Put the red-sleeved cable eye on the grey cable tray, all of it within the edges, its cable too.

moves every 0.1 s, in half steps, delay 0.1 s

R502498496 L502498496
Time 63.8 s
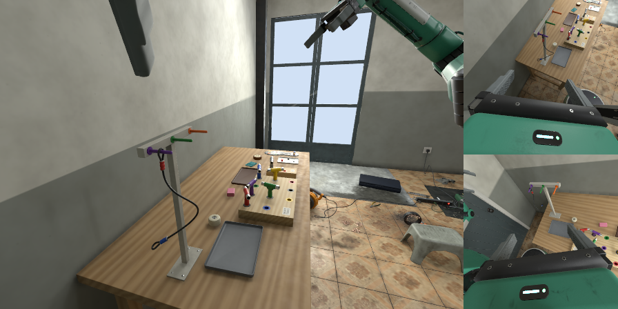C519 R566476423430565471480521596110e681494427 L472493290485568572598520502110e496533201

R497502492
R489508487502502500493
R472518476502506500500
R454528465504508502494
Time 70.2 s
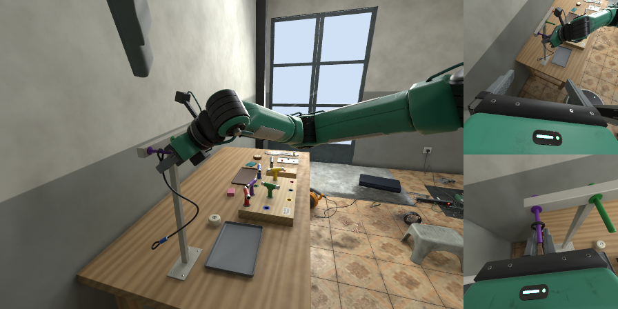C519 R459551368425562525532500595012e563544419 L472493290485568572598520502110e496533201

R504496500
hold
R508494497
R516492495
R529492492
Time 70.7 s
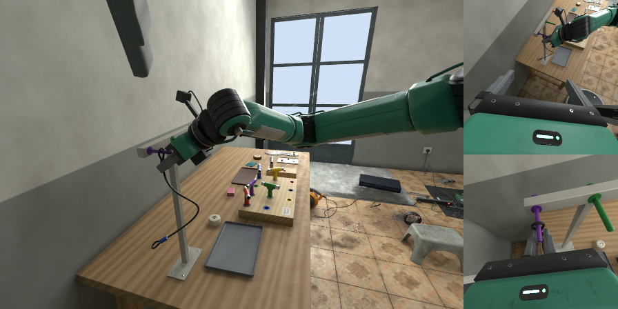C519 R461550368425561525532500595012e563544419 L471493290485568572598520502110e496533201

R539496487
R549498484498502500500
R559500482496504500500
R571504485486512501500
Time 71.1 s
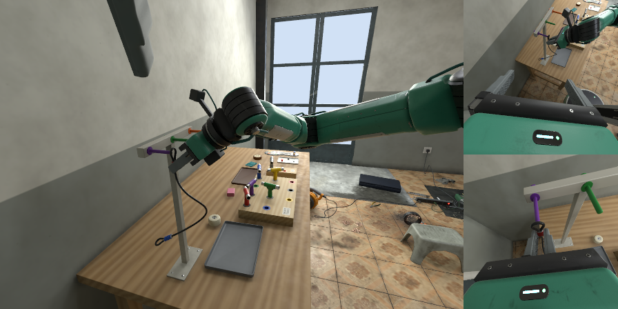C519 R471550365425562525533502594012e566545421 L472493290485568572598520502110e496533201

R577510494478518502500
R565520515474522502500
R547530540472524502500e554522524
R536538553470526502500e564520529
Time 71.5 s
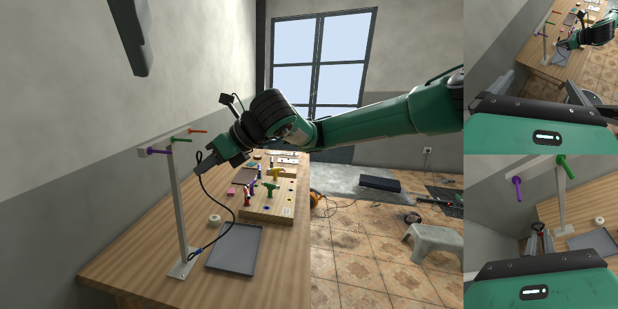C519 R484554368428565525547519586012e576551425 L472493290485568572598520502110e496533201

R532540556470524504500e570518527
R532540558472524504500
R532538558472524502500
R532538556472524502500
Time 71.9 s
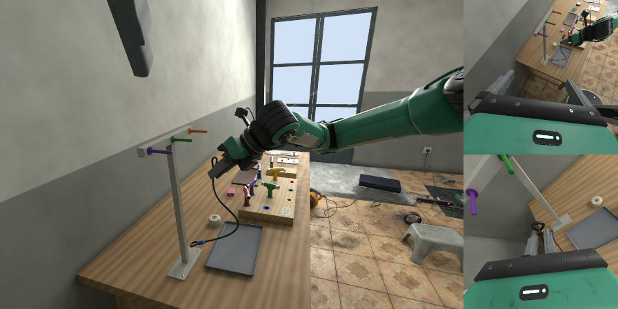C519 R490563380431569522561538570012e592554431 L472493290485568572598520502110e496533201

R530538556472524504500
R530538556472524504500
R532540556472524502500
R530538554472522502500
